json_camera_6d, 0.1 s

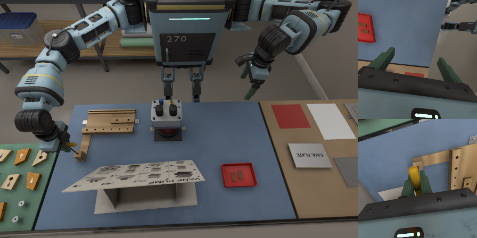R -458 116 736, -3 53 85, -3 -85 53, 15. L 272 -135 729, -10 52 85, 5 -85 52, 104. Base. Camera 1643, 2 -52 -85
{"right": {"position": [-0.458, 0.116, 0.736], "rotation": [-0.999, 0.013, -0.039, -0.032, -0.849, 0.528], "gripper": 0.015}, "left": {"position": [0.272, -0.135, 0.729], "rotation": [-0.993, -0.098, -0.061, 0.051, -0.850, 0.524], "gripper": 0.104}, "base": [0.000, 0.000, 0.000]}

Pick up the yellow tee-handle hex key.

{"right": {"position": [-0.455, 0.094, 0.701], "rotation": [-0.999, 0.014, -0.038, -0.032, -0.849, 0.527], "gripper": 0.000}, "left": {"position": [0.272, -0.135, 0.729], "rotation": [-0.993, -0.098, -0.061, 0.051, -0.850, 0.524], "gripper": 0.104}, "base": [0.000, 0.000, 0.000]}
